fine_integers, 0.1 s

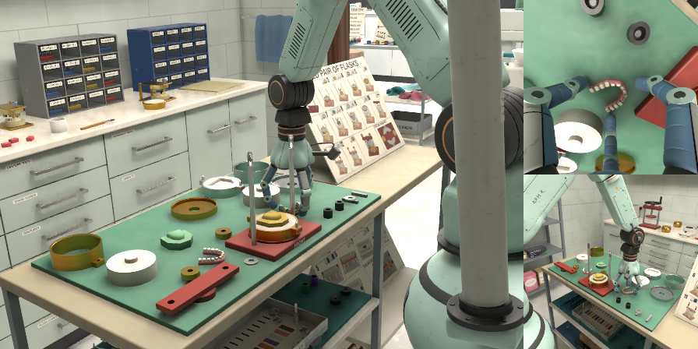R 416 -126 31, 0 0 -100, 0 100 0, 71, tips 0 -44 146, 38 22 147, -37 21 146. Base. Camera -246 839 499, 58 -75 -32, -80 -60 -4
41590,-12554,3062,6,31366,-17,7057,0,-4357,14617,3752,2202,14664,-3707,2139,14625,0,0,0

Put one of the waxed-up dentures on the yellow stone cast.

41602,-12544,2640,-3,31352,-23,7083,0,-4384,14621,3736,2181,14591,-3723,2126,14631,-5,-2,0
